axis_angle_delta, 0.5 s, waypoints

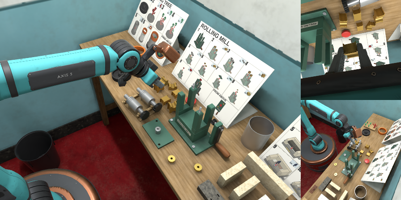R 667 -62 192, 60 -7 -80, 13 99 0, 29. Camera 226 -553 800, 43 53 -73, 77 -64 0

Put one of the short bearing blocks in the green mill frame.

position: 3.6 -10.1 4.0; rotation: -0.13 -0.21 -0.97 1.8; gripper: 0.0
